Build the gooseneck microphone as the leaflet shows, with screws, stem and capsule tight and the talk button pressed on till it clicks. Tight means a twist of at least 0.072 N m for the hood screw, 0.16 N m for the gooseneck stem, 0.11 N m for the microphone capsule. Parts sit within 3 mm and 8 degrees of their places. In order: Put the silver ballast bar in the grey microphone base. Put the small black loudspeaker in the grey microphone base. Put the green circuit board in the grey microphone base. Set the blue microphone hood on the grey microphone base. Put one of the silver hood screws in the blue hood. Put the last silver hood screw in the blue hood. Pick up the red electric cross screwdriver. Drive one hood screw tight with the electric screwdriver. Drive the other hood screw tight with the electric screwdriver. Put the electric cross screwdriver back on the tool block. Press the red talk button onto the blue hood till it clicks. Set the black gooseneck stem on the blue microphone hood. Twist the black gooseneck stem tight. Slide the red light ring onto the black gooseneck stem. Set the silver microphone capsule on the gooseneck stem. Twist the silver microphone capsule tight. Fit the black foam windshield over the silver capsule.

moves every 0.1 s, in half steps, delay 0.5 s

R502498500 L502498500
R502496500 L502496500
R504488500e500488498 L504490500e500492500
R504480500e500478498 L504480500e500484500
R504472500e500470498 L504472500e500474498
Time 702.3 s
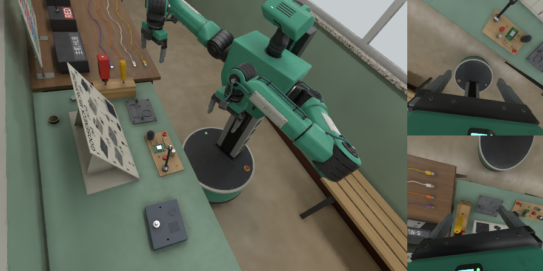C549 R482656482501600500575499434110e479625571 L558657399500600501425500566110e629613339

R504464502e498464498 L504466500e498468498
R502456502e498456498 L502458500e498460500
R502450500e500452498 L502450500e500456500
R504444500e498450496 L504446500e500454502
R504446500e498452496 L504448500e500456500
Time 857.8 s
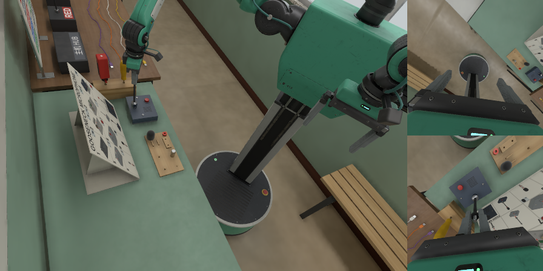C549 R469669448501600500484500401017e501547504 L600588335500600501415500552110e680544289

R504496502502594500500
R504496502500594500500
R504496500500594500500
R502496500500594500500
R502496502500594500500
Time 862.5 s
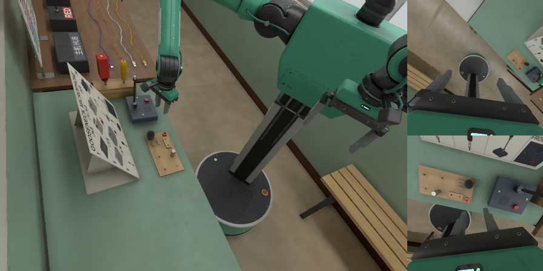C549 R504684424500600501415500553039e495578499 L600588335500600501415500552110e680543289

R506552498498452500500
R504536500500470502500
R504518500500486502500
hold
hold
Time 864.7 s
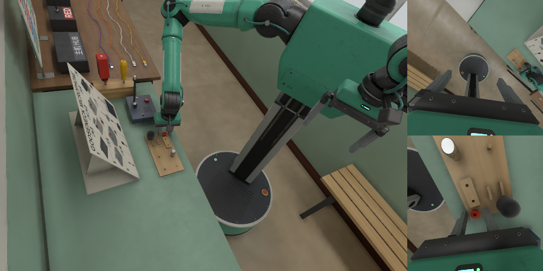C549 R510716420500600500404500470033e500608496 L600588335500600501415500552110e680543289

R502488500
R502472500500498502500
R500442502500484502500
R498412504500466500500
R490396508500454498500
R484392514502448498500
R474394519502446500500
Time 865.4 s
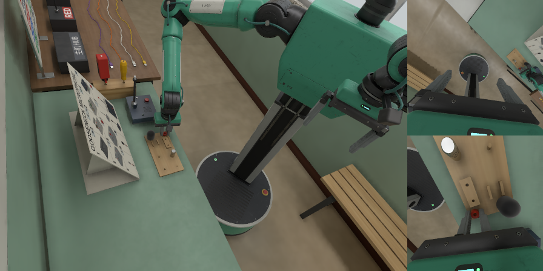C549 R510715420500600500404500470020e500607496 L600588335500600501415500552110e680543289

R465400527500446500500
R455406535500446498500
R447412539500444498500
R439420545500444498500
R433430549500446500500e528396503
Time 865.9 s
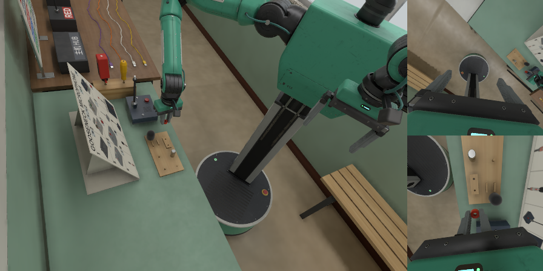C549 R507693422500600500419500442020e495586498 L600588335500600501415500552110e680543289

R429436552500446500500
R425442554500444500500
R425452554500446500500
R429464552502450500500
R449488539502464500500
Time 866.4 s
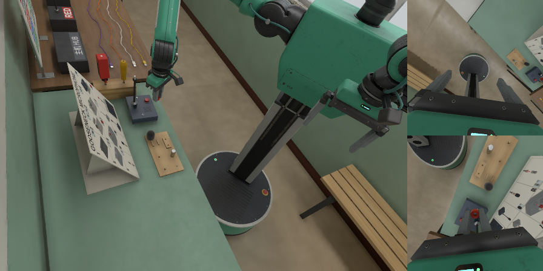C549 R494669431500600500458500409020e497550499 L600588335500600501415500552110e680543289

R474510521500480500500
R492514508
hold
hold
R504496502
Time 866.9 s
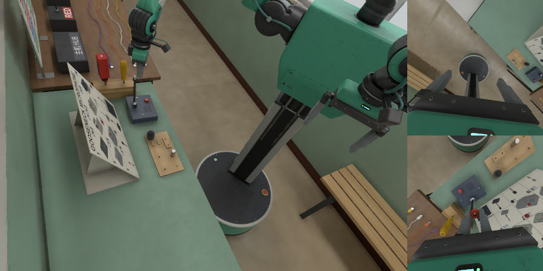C549 R473655445500600500505500400020e505533501 L600588335500600501415500552110e680543289

hold
hold
hold
R502500500
R504504500
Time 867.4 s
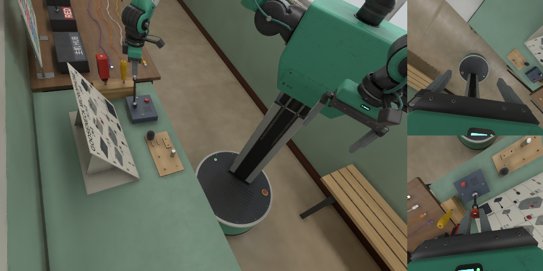C549 R469657448501600500514500401020e505535502 L600588335500600501415500552110e680544289

R504508500
R502510502
R502510502
R504510502
R504508500
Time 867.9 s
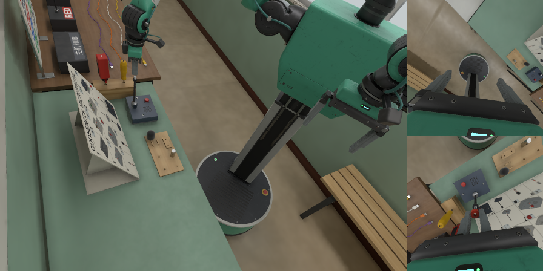C549 R469657448501600500514500401020e505535502 L600588335500600501415500552110e680543289

R502508500
R502508500502498500500
R502508502
R502510502500500500500
R504510502
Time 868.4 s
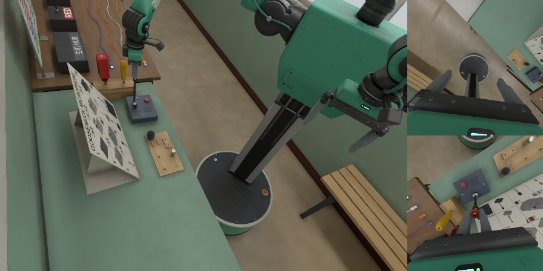C549 R469660448501600500514500401020e504537502 L600588335500600501415500552110e680543289

R504510502
R504508502
R504506502
hold
R502498500
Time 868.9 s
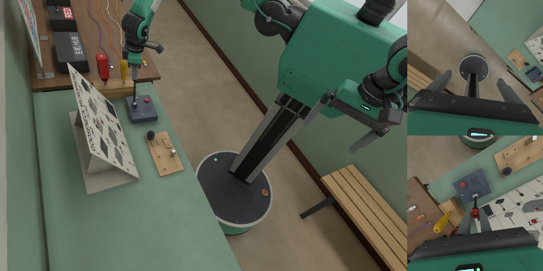C549 R469663448501600501514501401020e502540501 L600588335500600501415500552110e680543289

hold
hold
R504498502
hold
hold
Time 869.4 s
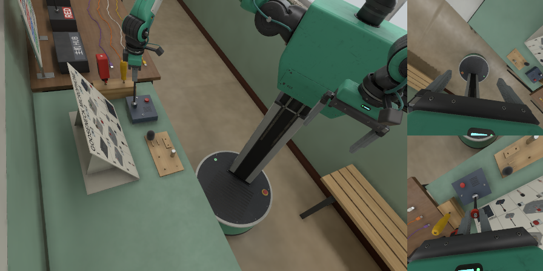C549 R469665448501600501514501401020e502541501 L600588335500600501415500552110e680543289

R502498502500500500517
hold
hold
hold
hold
hold
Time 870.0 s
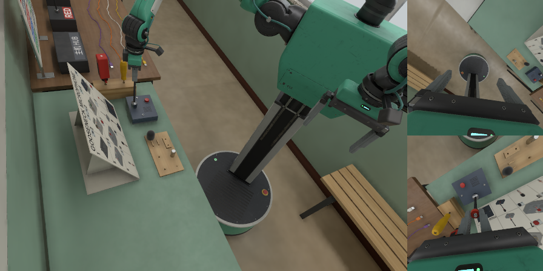C549 R469665448501600501514501401021e502541501 L600588335500600501415500552110e680543289

R504480500
R506462496
R522442480500498500500
R543436459500496500500
R563458437500494500500
R576492422500494500500
R580516416500494500500
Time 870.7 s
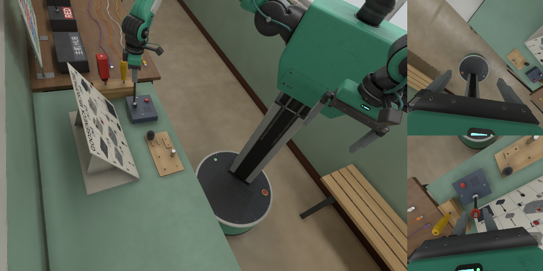C549 R469664448501600501514501401037e502540501 L600588335500600501415500552110e680544289

R580528418500496500500
R580534420500496500500
R580538420498494500500
R580546422498494500500
R576552426500494500500
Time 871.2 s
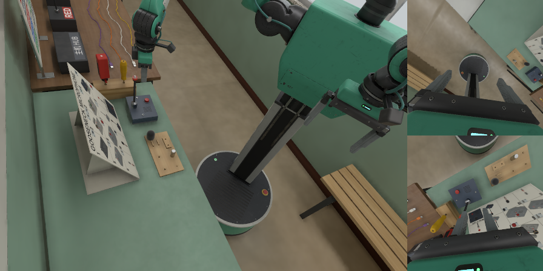C549 R484654433501600501518501402037e501540500 L601588335500600501415500552110e680543289

R572562428500494502500
R568570429500494502500
R561582437500494500500
R553592447498494500500
R539598463498494502500
